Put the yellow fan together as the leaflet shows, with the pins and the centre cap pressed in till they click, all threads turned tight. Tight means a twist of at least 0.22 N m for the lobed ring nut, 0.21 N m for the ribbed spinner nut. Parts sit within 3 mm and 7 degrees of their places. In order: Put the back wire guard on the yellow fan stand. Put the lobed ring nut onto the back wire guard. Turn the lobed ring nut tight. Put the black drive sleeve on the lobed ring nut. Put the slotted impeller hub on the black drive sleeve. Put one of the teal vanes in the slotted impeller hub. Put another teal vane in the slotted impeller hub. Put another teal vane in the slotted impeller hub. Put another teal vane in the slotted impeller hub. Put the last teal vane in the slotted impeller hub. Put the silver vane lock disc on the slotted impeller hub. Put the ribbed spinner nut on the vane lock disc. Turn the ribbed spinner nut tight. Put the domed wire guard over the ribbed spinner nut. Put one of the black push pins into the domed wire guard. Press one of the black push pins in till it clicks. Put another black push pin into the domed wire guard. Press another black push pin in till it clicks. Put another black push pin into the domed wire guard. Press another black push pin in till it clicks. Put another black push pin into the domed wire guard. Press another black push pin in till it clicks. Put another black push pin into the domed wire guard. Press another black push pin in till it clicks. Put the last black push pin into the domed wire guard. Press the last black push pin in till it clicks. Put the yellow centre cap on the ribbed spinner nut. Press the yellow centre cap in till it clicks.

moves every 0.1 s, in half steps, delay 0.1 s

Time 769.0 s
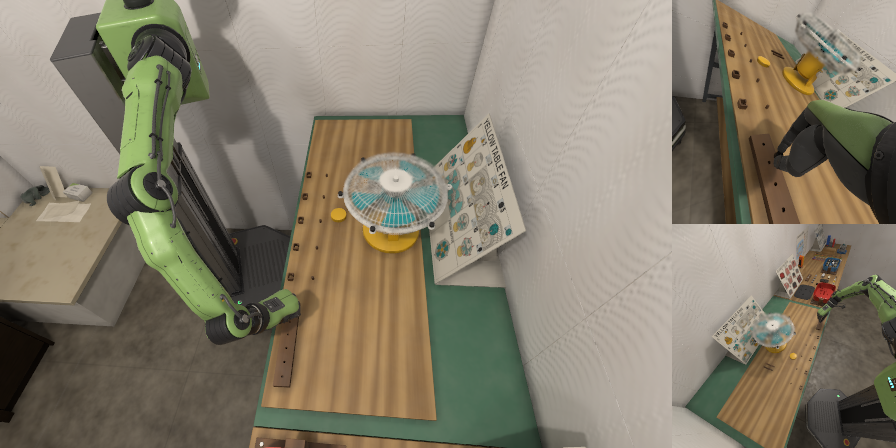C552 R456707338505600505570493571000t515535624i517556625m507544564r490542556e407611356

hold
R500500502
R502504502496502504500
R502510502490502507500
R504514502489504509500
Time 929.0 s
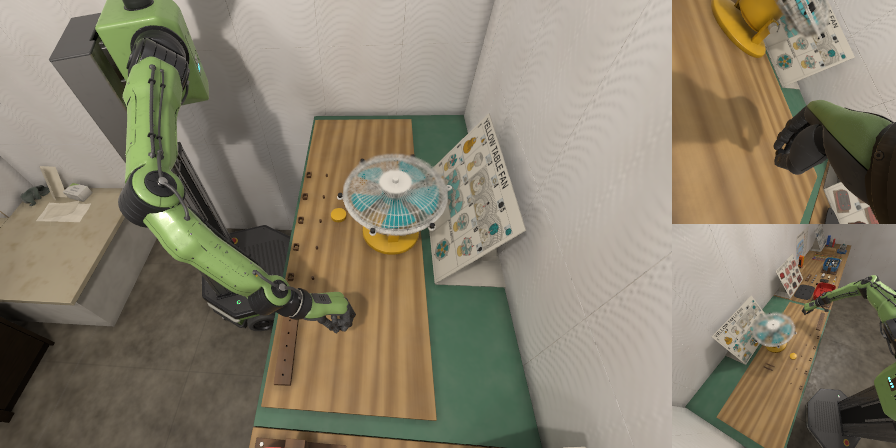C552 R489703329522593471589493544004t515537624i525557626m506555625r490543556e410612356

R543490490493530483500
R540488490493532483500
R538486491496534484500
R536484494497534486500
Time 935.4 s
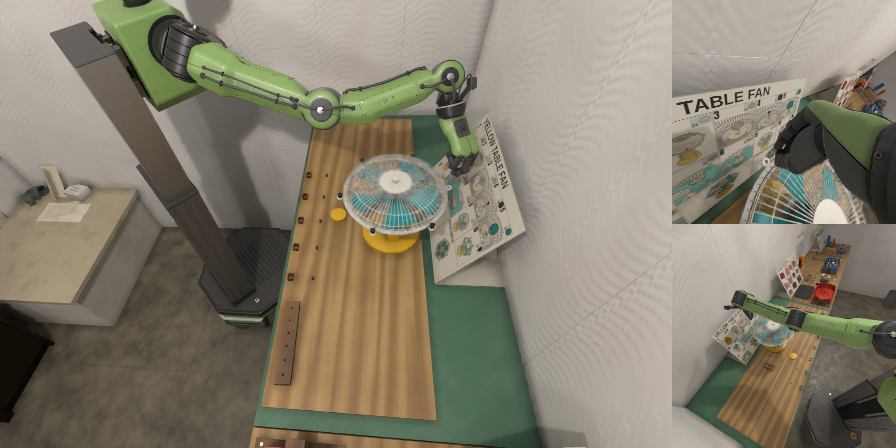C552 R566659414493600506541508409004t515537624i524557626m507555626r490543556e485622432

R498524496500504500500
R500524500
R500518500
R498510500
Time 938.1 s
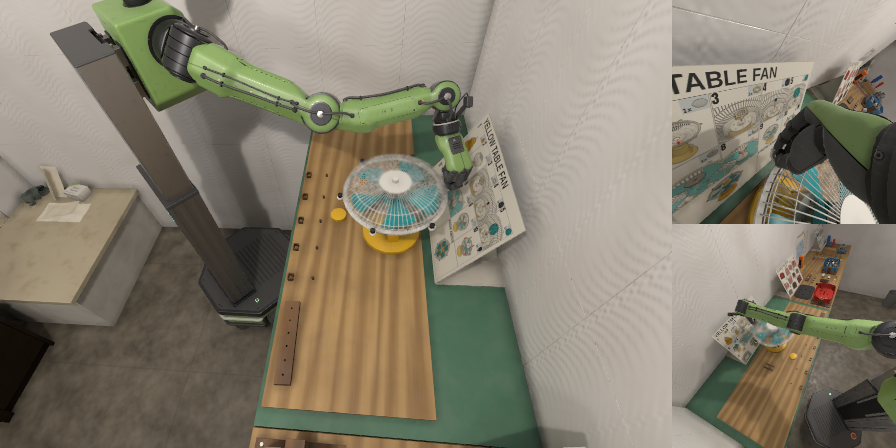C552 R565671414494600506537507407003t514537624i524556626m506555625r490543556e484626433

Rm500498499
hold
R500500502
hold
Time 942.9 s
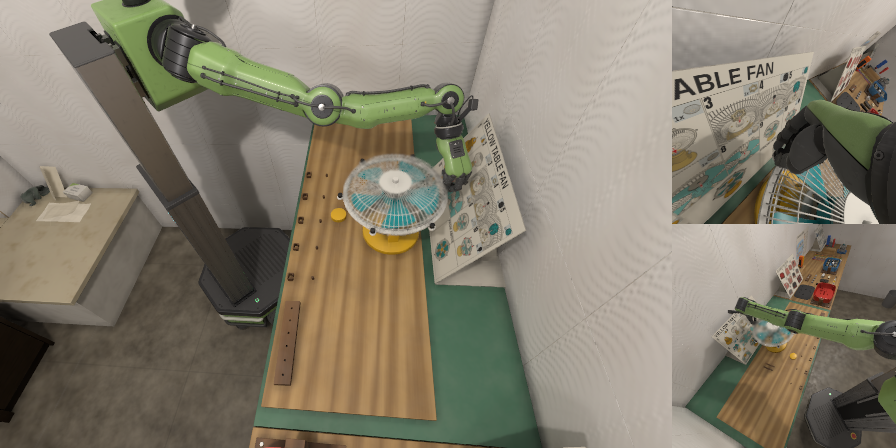C552 R565672414494599512532513406002t515538624i525556626m506554625r490543556e486622435

R504512502494484504500
R500512504492490500500
R498510504494500498500
R498510504498510496500i496488495
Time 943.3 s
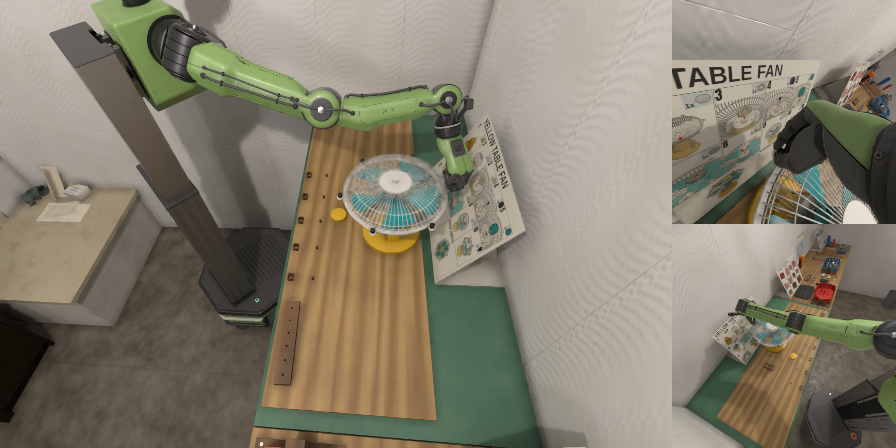C552 R565672414492599507540510409002t515538624i525556626m506554625r490543556e485624434

R498510500502516496500
R498510500506516498500
R500510498506510502500
R502512498504502504500
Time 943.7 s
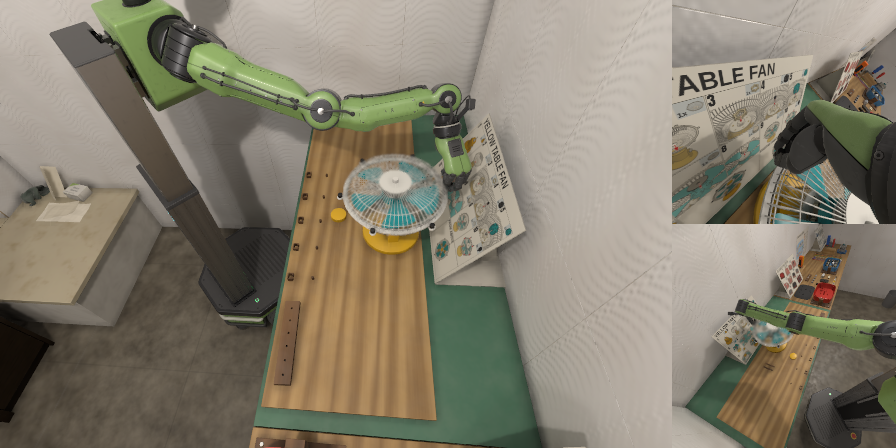C552 R565672414495599509532510406003t515538624i524556626m506554625r490543556e485625434

R502510498502500502500
R500510500
hold
hold
R500508500
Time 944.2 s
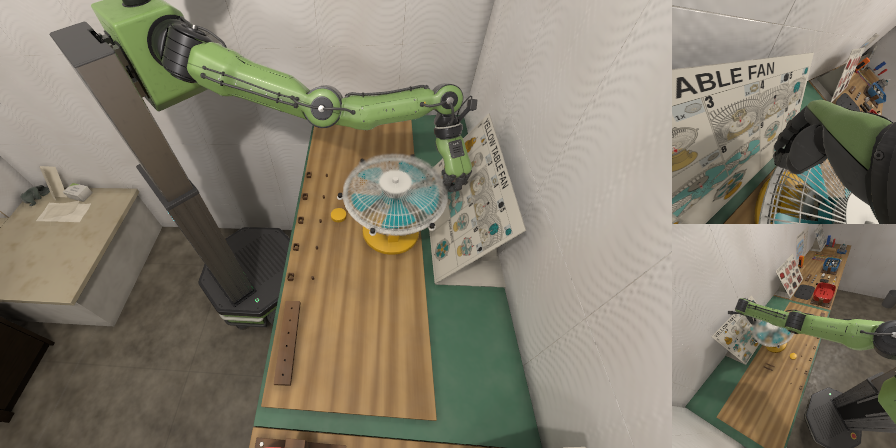C552 R565672414495599511531512406003t515537624i523556626m506554625r490543556e485623435

R500506498
R500504498
R500502498
hold
hold
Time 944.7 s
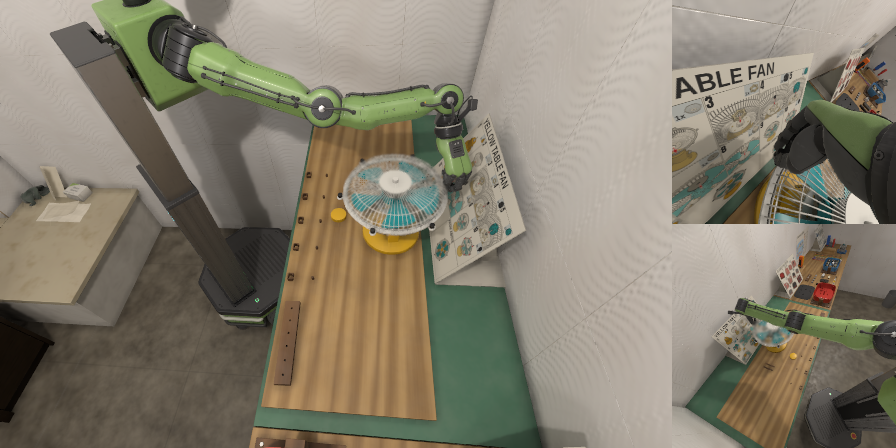C552 R565672414494599511531512406003t515537624i523556626m506554625r490543556e485623435

Rt501509497i499494498m500498499
Rt500500499i500499500m500499500
Rt500498500i500502500m500502500
Rt500497500i499503500m500503500
Rt500497500i500504500m500505500
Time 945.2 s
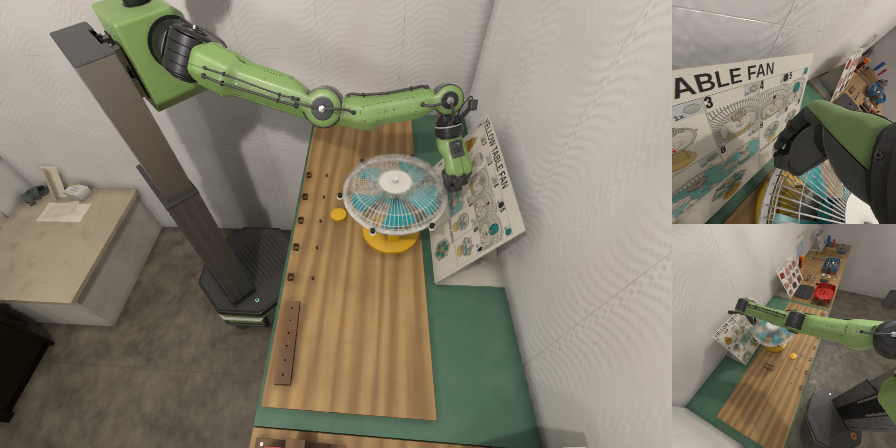C552 R565672414494599511531512406006t515535624i524558626m506554625r490543556e485623435

Rt500496500i500505499m500508500r500499502
Ri500503499m500506500r500498506
Rr500498507
R500496500500498500500m500501501r500498506
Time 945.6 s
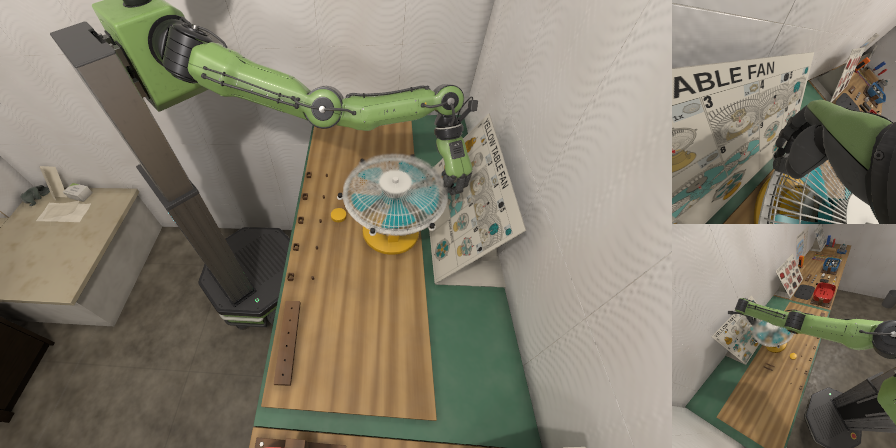C552 R565672413494599511531512406016t515531624i524562625m506562625r490541559e485623435

R500492500496494500500r500499505
R500488502492488502500
R498488504490482504500
R500490502492482504500
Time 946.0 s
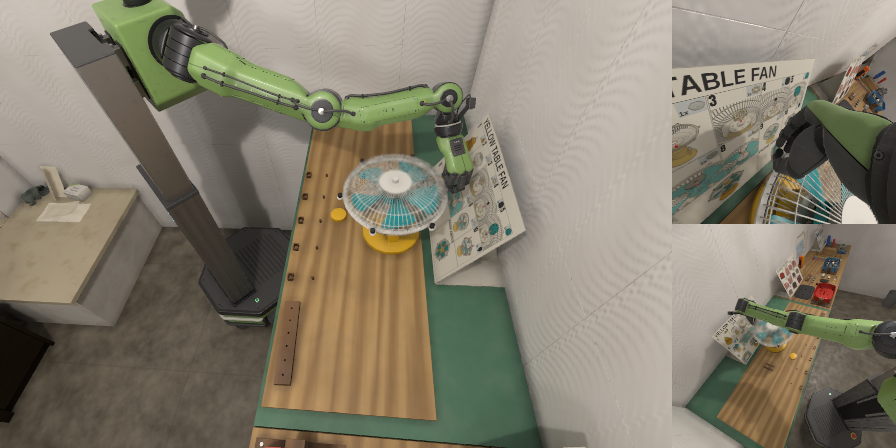C552 R565671414493599507537509408017t515531624i523563625m506562626r490540565e485624434

hold
hold
hold
hold
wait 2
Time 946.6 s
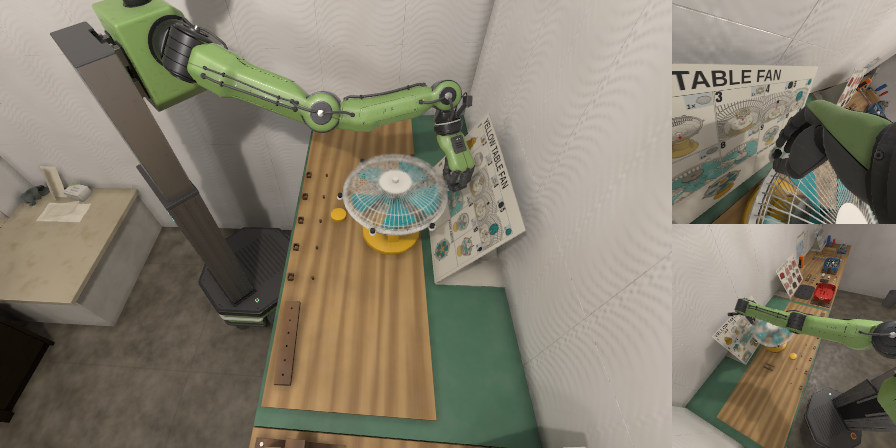C552 R565670414491600504542508410017t515531624i523563625m506562626r490540566e484625433

hold
R504496498504492506500
R508492496511484511500
R510490496515478513500
R508492498515476511500
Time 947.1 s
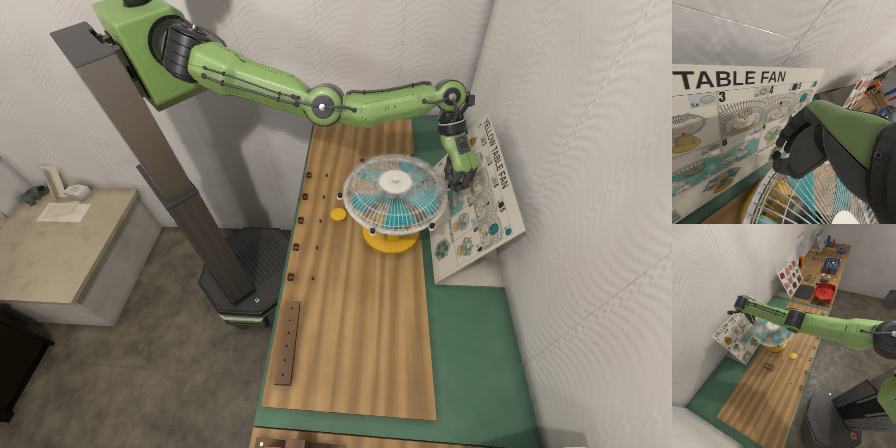C552 R566669413485599508549515414017t515531624i523563625m506562626r490540566e486621434

R504496498508484506500
hold
hold
R500500502500500500500
hold
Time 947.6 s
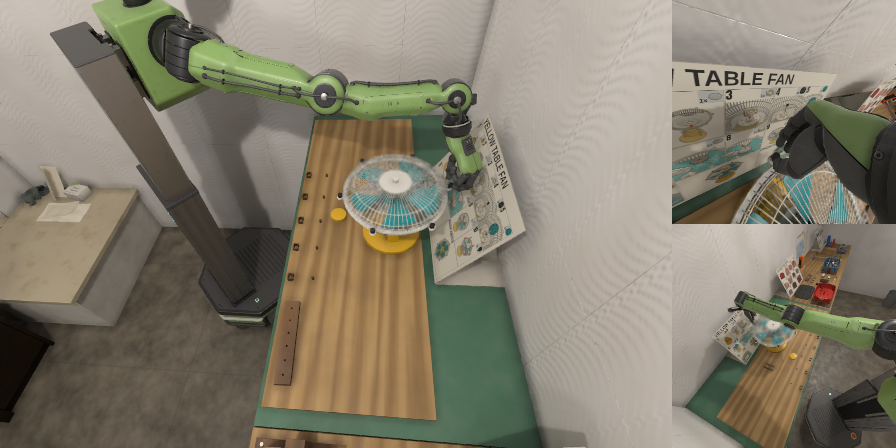C552 R567668413480597512556521420017t515531624i523563625m506562626r490540566e488614436

Rt500504500i500497500m500495500
R500498500502496502500
R500498500504492502500t500504500i500496500m500494499
R500500500t500504500i500496500m500494499
R500504500t500504500i500496500m500495500
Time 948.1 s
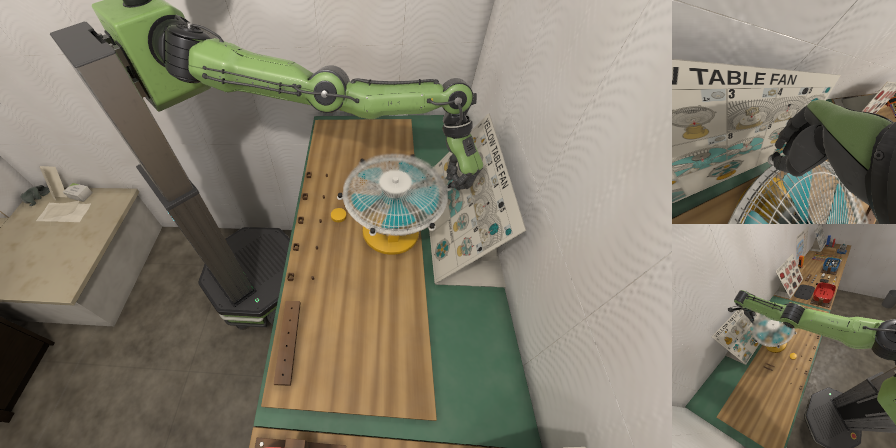C552 R567668413479597513558523422008t515535624i523559625m506557625r490540566e488612436

R498504502500500500500t500504500i500496500m500496500
R498504502t500504500i500496500m500497500
R498504502500502500500t500504500i500496500
R498502500t500504500i500496500
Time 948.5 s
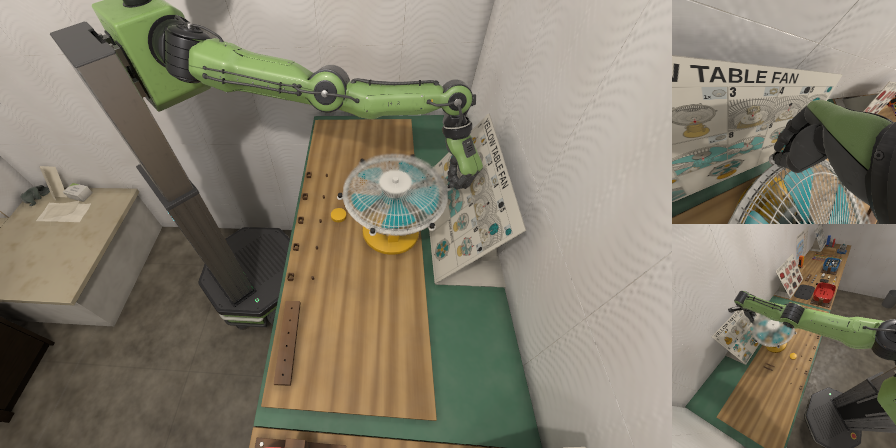C552 R567669413479597513558523422000t515539624i523554625m506552625r490540566e489612436

Rt500503499i500499500m500498500
Rt501512496i499495498m499494498r500500498
Rt502522491i498490496m499489495r500500497
Rt501512495i499495498m499494497
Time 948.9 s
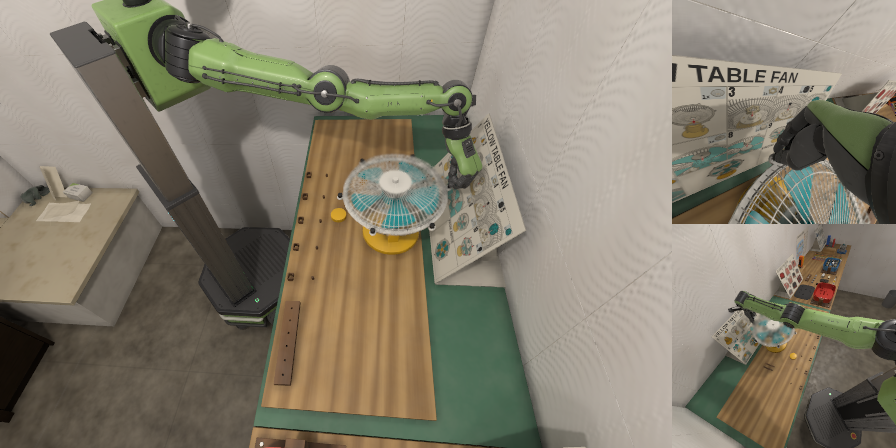C552 R566669413479597513558523422000t515543624i523552625m506550625r490540565e488612436

Rt500502500i500499500m500499500r500500497
R498502500t500505498i499498499m499498499r500500497
R498506500t500506498i499497499m500497499
R498508500t500508497r500501499
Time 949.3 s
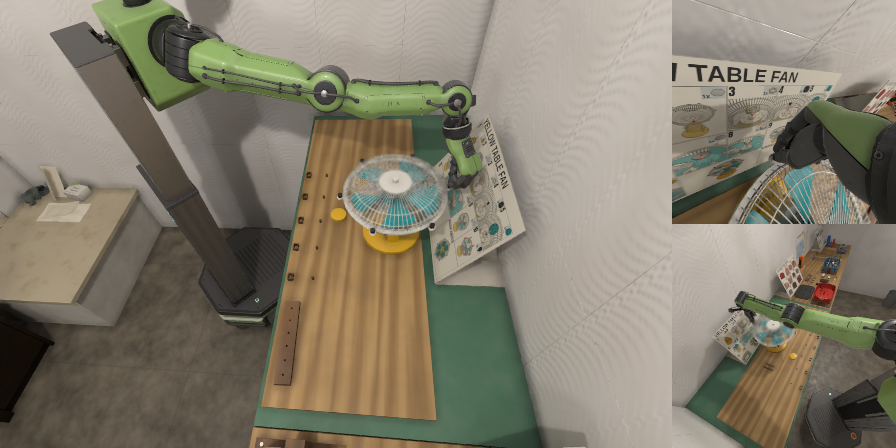C552 R566669413479597513558523422000t516543624i524552625m506549625r490540561e488612436

R498510502498502500500t500507498m500497499
R498512504496508498500t500506498r500501501
R500514504492516496500
R498512502490518493500i499498499r500500501e490540495
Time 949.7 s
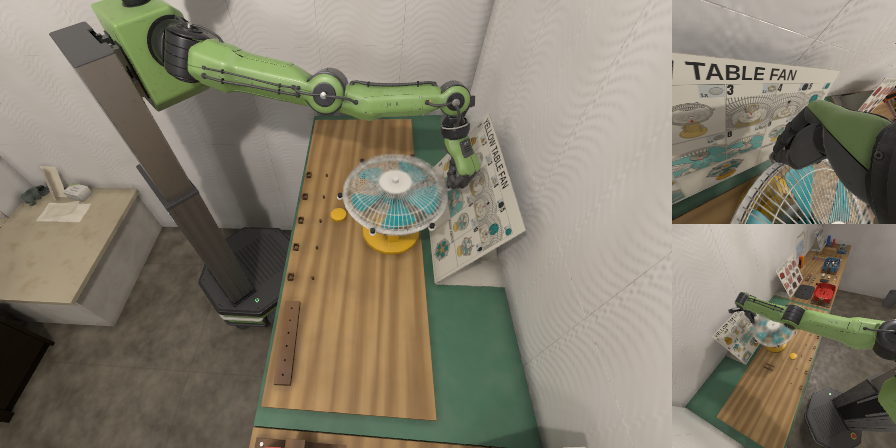C552 R566670413480597512555521419000t515542624i524551625m506547624r490541561e488614436

R498512502490518493500
R500514502492514492500t500509497i499498499
R498514502492510494500t501510496i499497499m500498499
R500514502494506496500t501512496
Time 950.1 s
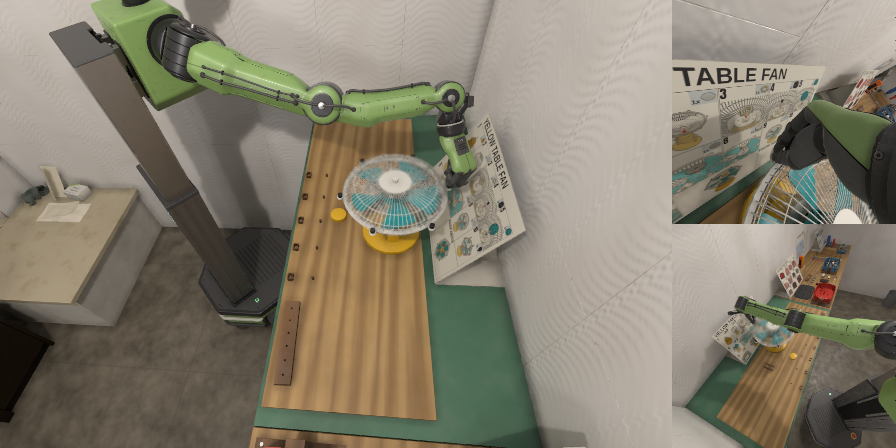C552 R565670414487599507546512412000t515541624i523551625m506547623r490541561e486621435

Ri499496498m500497499
Rt501513495i499495498r500500499
Rt501514495m500496499
Rt501516494i499495498m499496498
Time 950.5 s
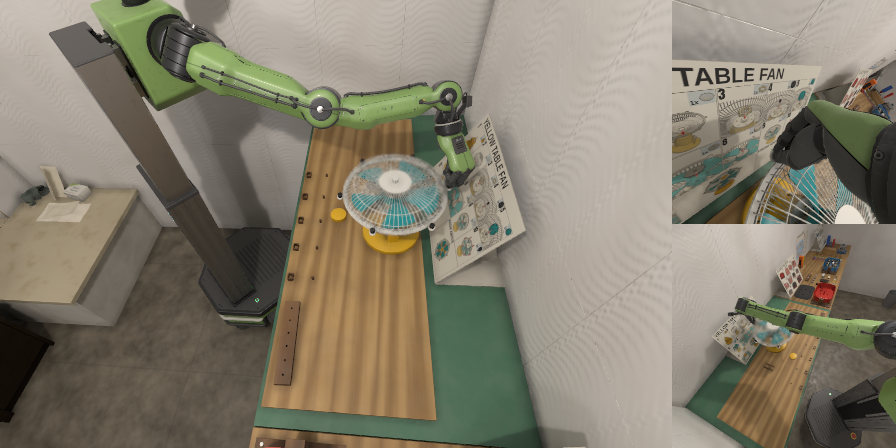C552 R565670414489599506545510411000t516542624i523550625m506546623r490541561e485624434

R504514498502498502500i498494498r500501499
R506514496504496504500t501518493m499495498
R508514494504492506500t502518492i498493497r500501499
R508514492506488508500t502519492m500495498r500500499
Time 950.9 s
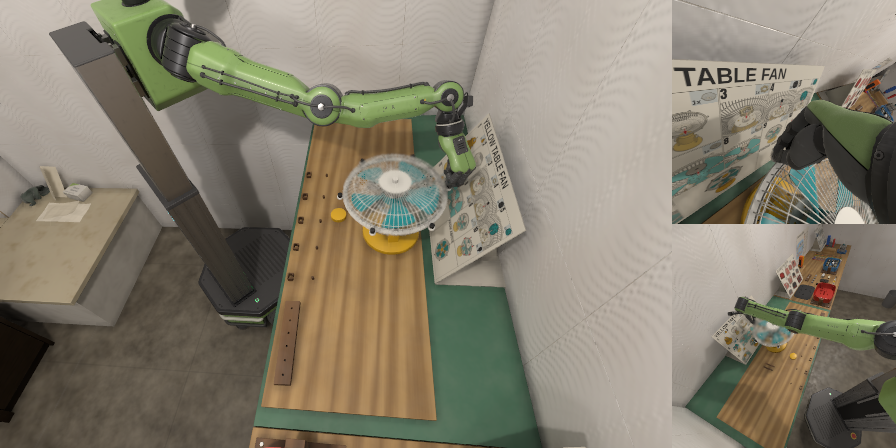C552 R565670414488599507546512412000t515542624i523550625m505545623r490542560e486622435

R508510492506486508500t502521491i498492496m500495497r500500498
R506508494504488506500t502522491m500495497
R504504494502492504500t502523490i498492496m499494496
R502502496502496502500t502523489i498491496
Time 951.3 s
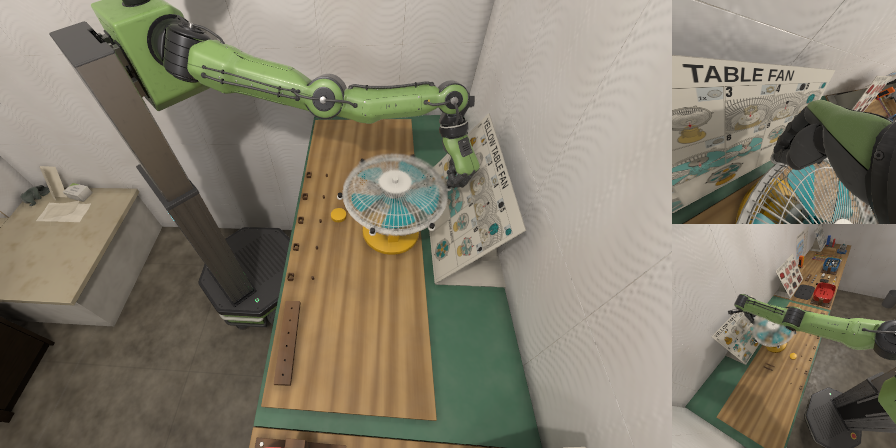C552 R566670414483598510553518417000t516542624i523550624m507545623r490542558e487617436

R502500496502498502500t502524489i498490496m498492496r500501499
Rt503524488i497489495m500492495
Rt503524488
Ri497487494m498492495r500500499
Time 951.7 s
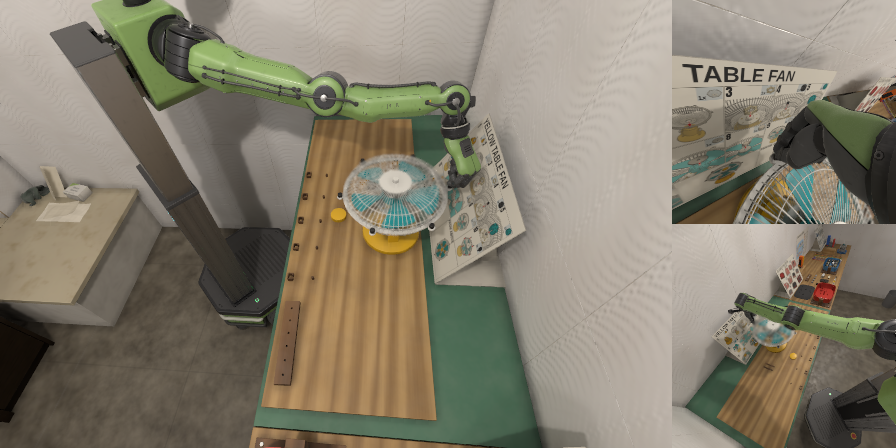C552 R566670413481598511554520418000t516545623i523552625m506545623r490543557e488616436

hold
Rt502519491i498490496m500496497r500499500
Rt499504497i498500498m500505500r500498505
Rt498490500i499508500m500515502r500500507
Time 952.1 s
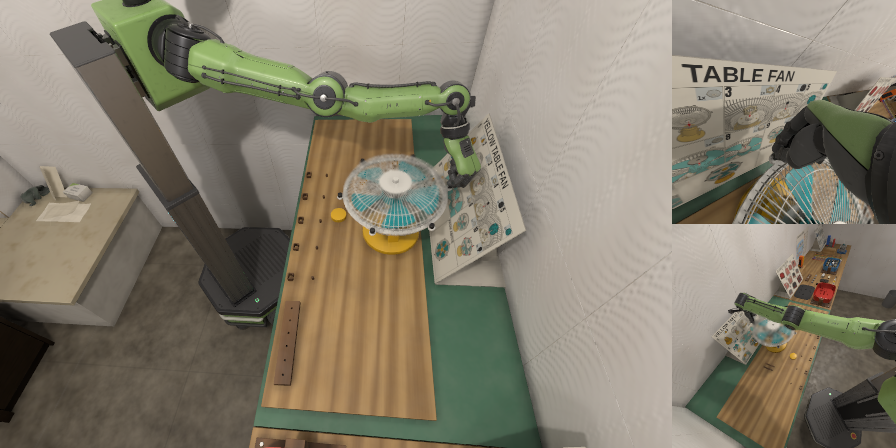C552 R566670413481598511554520418000t517545623i525551625m507545623r490542557e488616436

Rt498486501i499511500m500517502r500498508
Rm500514503r500499505
Rt499491502m500509503r500499503
Rm500502501
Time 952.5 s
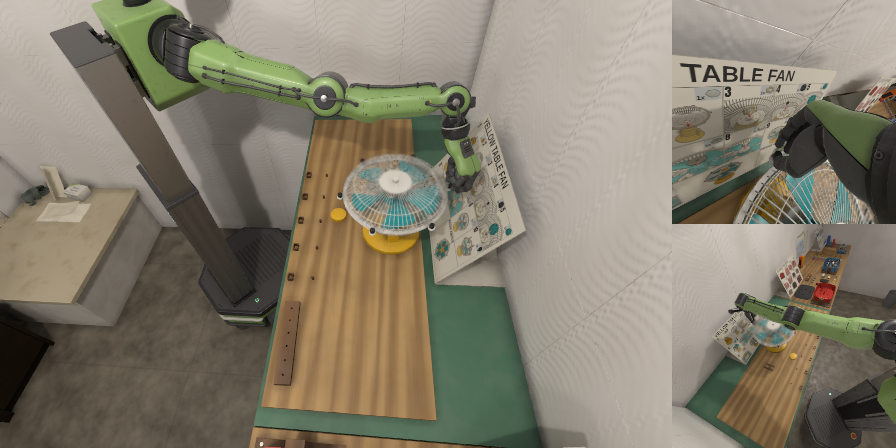C552 R566670413481598511554520418012t515534624i524561625m507560624r490540565e488616436

R500500502t500499500
hold
R500498502502498500500
hold
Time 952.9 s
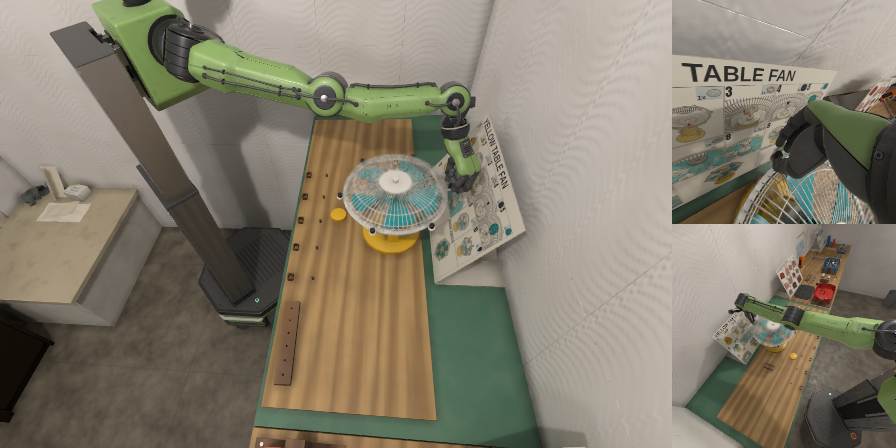C552 R566670413481598511554520418017t515531624i524563625m507563625r490541566e488616436

hold
hold
R496502502498502500500
R496502502498504500500
R496504504500504500500
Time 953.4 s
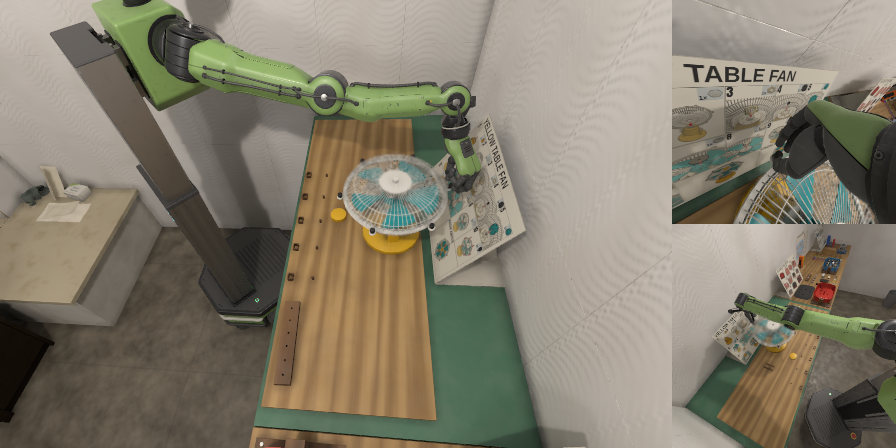C552 R566670413481597512555520419017t515531624i524563625m507563625r490541566e488615436

R496504502500504502500
R496502502
hold
hold
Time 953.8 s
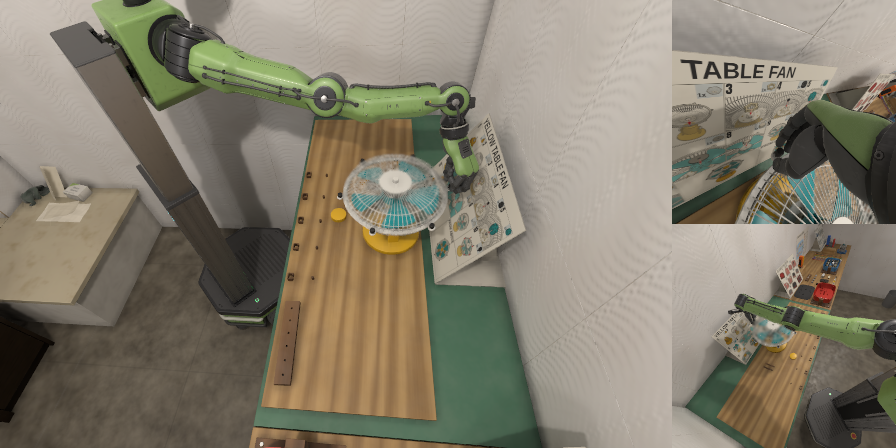C552 R566671414480597512552520417017t515531624i524563625m507563625r490541566e488616436

Rt500503500i500497500m500495500
Rt500504500i500496500
Rt500504500i500496500m500495500
Rt500504500i500501500m500494500
Rt500504500m500494500
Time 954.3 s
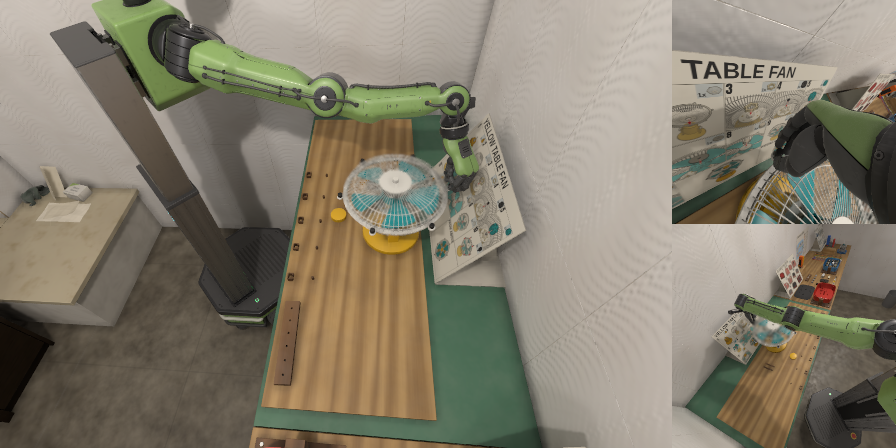C552 R566671414480597511552520417010t515534624i524560625m507558625r490541566e488616436

Rm500494500
hold
R500500500t500504498i499497499m499497498
Rt500507497i499495499m499497497r500500497
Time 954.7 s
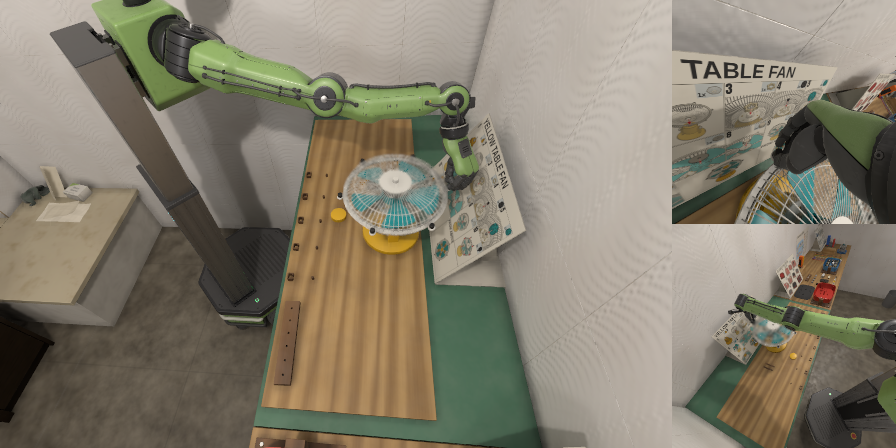C552 R565671414480597511552520417006t516537624i524562625m507553626r490541566e488616436

hold
Rt500507498i499495499m500498499
Rt500504499i499496499m500500501r500500497
hold
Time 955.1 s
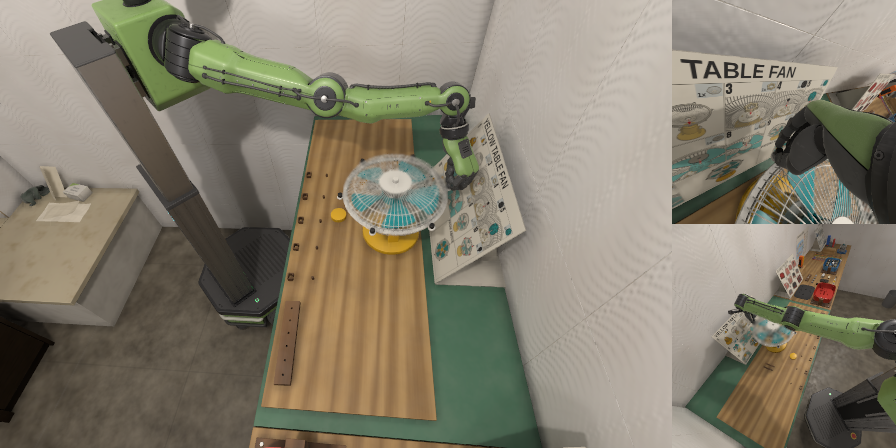C552 R566671414480597511552520417002t515539623i524561625m506550624r490541563e488616436

Ri499495499r500500497
Rt501506498i499494498m500499499r500501497
Rt501508498i499493498m500498499
Rt501509497r500501497
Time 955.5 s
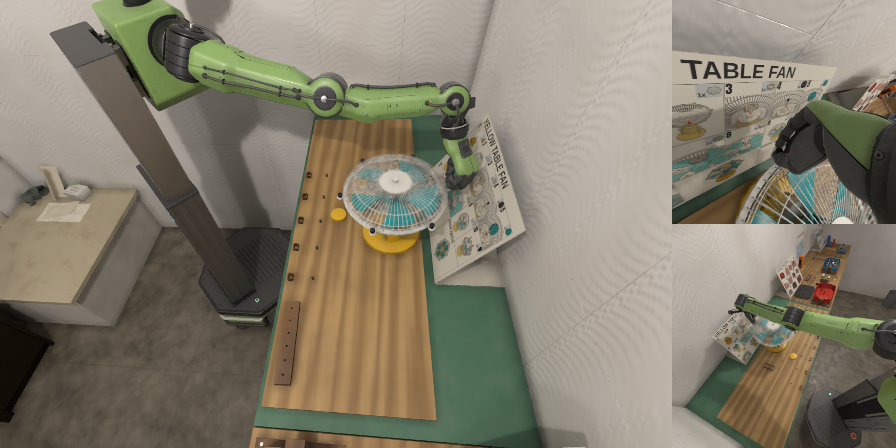C552 R566671414480597511552520417002t515539623i523561626m506550625r490541560e488616436

hold
Rt501509497i499492498r500501498
Rt501504499i500495499
Rt500501500i500498500r500500501
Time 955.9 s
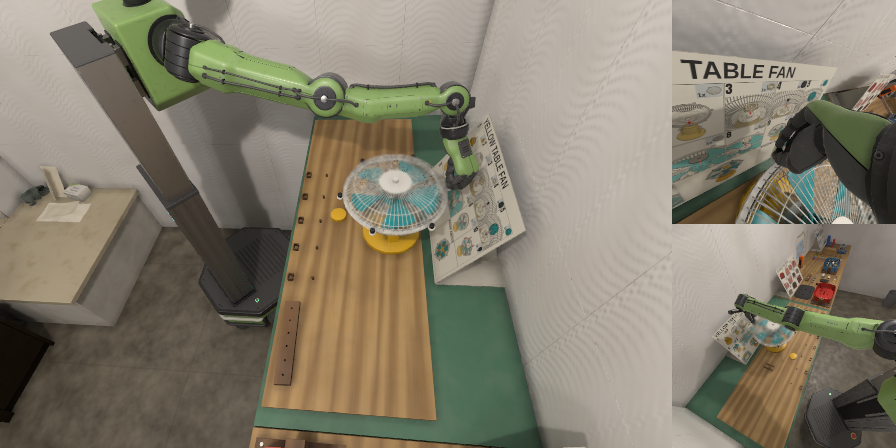C552 R566671414480597511552520417000t515540623i523561626m506549624r490542557e488616436

Rt500499500i500501500m500501500
Rt500498500i499502500m500503500
Rt500497499i499504499m500504500
Rt500496500i499504500m500505501
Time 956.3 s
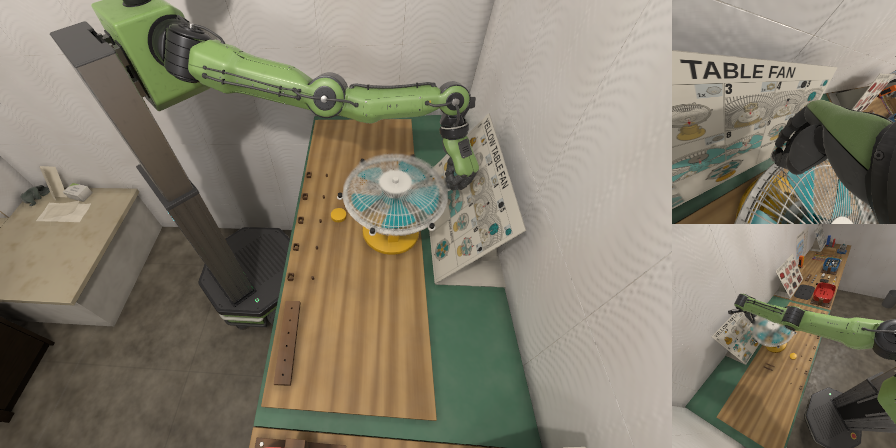C552 R566671414480597511552520417003t515538624i524562626m506550624r490542558e488616436

hold
Ri501500500m500502500
R500500500500498500500i500497500m500502500
R502500500502492502500t500498500m500507500r500499504
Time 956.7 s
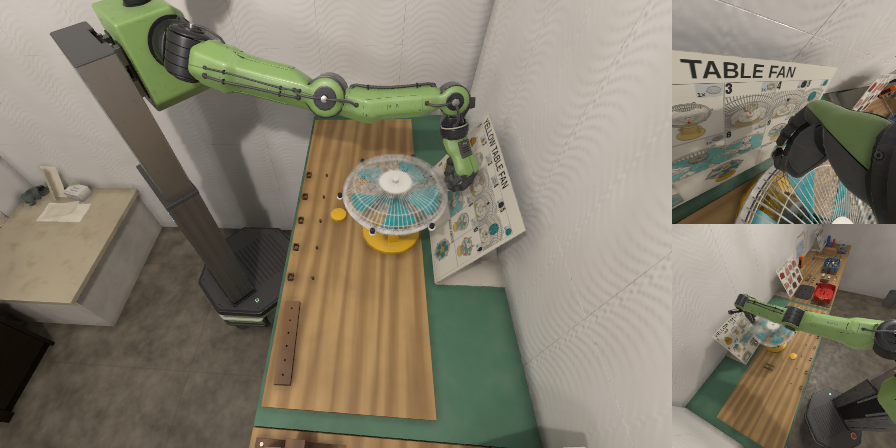C552 R566671413480597511552520417010t515535624i523565626m506554624r490542558e488616436

R504500498506484504500t500497501i500497500m500507501r500499505
R506500496508476504500r500499506
R506500496508472504500r500499504
R502500498504482502500m500501500r500499503
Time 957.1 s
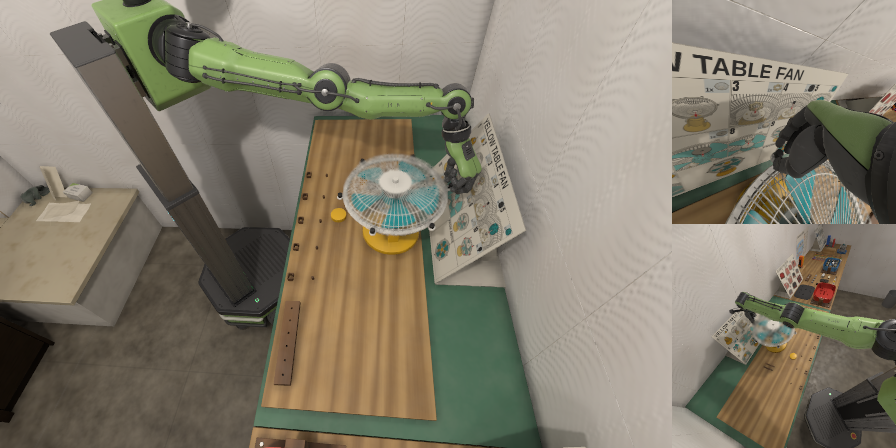C552 R566671413477596513561524424015t515532624i523562626m506561625r490541562e489612437

R500498500502494500500
Rr500500501
Rr500500501
R500500502
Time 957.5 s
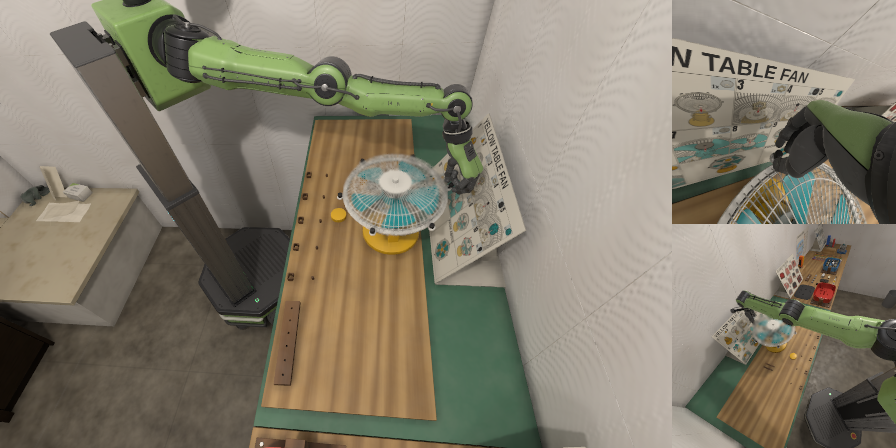C552 R566671413475596513566527430015t515532625i524562626m506562625r490540566e489608436

R502500502500498500500
R502500504500496500500
hold
R500500502500498500500
hold
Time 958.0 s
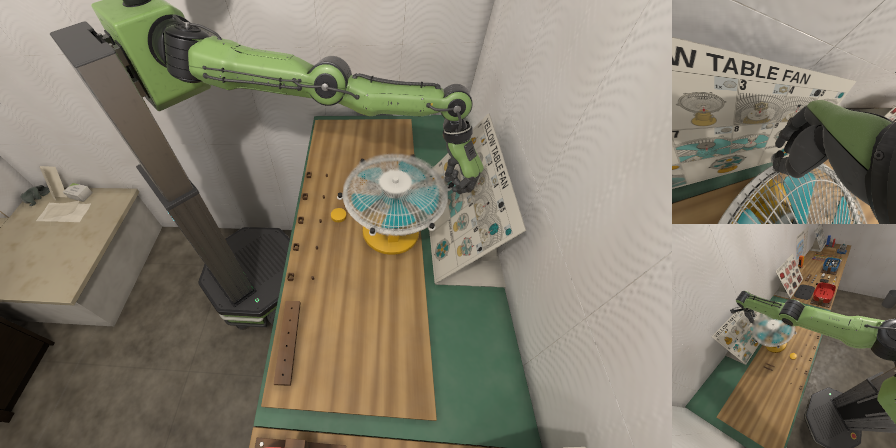C552 R567671413475596513568527431015t515532625i524562626m506562625r490540566e489608437

hold
Rt500506500i500494500m500496500
hold
Ri500494500m500496501
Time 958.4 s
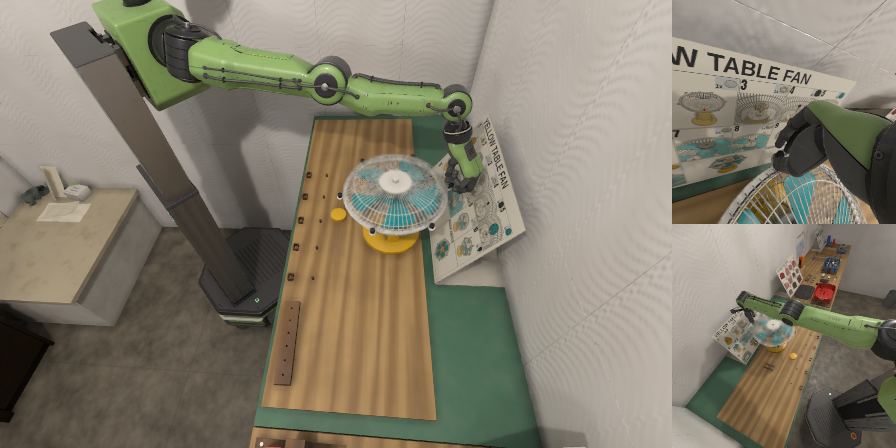C552 R567671413475596512568527432011t515534625i524559626m506560625r490540566e489608437

Rt500500499i500493499m500496500
Ri500498499m500495500
Rm500494499
Rt500502500i499498500m500500499
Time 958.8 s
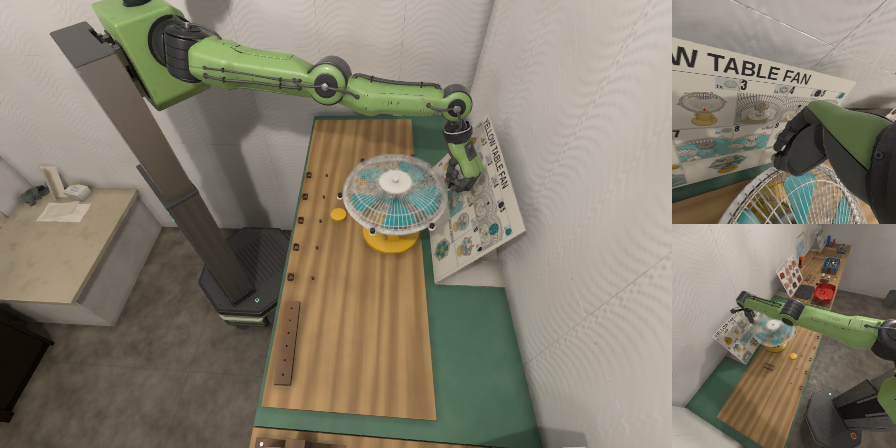C552 R567671413475596512568527432006t515534624i524555625m506556626r490540566e489608437

Rt501509498i499495499m500499499r500500499
Rt501514496i499493498m500497498r500500497
Rm500495498
Ri498493497r500500497
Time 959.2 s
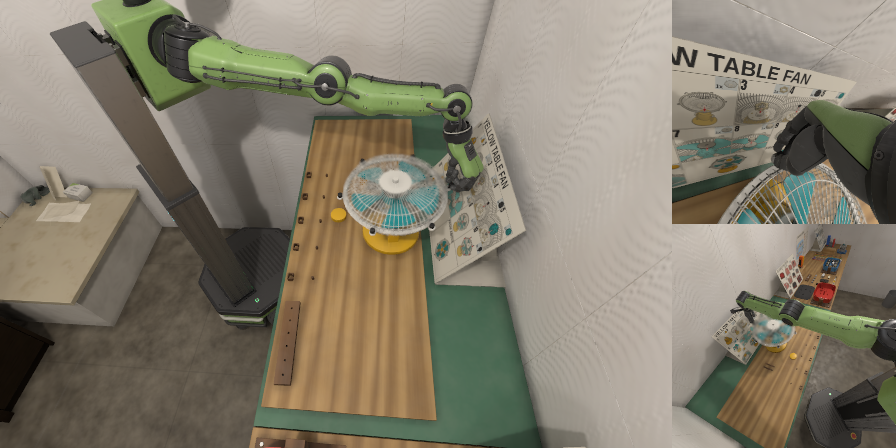C552 R567671413475596512568527431004t515536624i524554626m506555625r490540564e489608437

Rm500494497r500500497
Rt502512496
Rr500500497
Rt502513496r500501497
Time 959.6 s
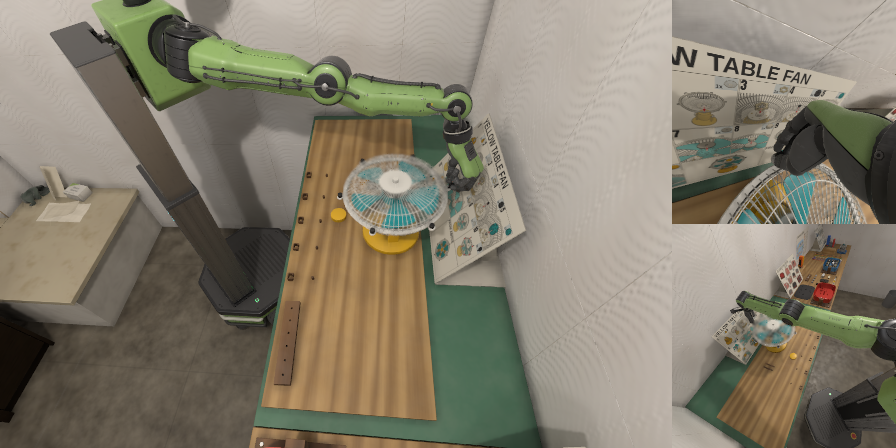C552 R567671413475596512568527432003t515536624i524554625m506555625r490540561e489608437

hold
Rr500501497
Rt502514495i498492497r500501498
Rm499493497
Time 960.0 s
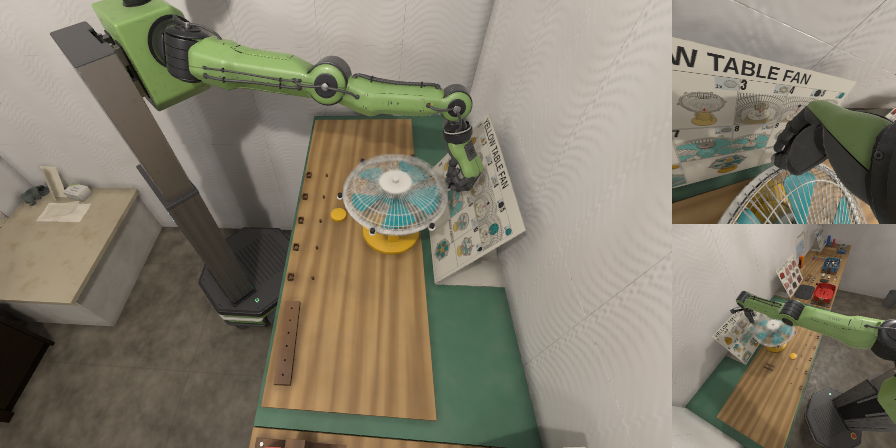C552 R567671413475596512568527432003t515536624i524554625m507555625r490541558e489608437

R500500502498506498500r500501499
R498500502494518496500t502515495r500501499
R496502502490526495500r500501499
R496502502490526495500
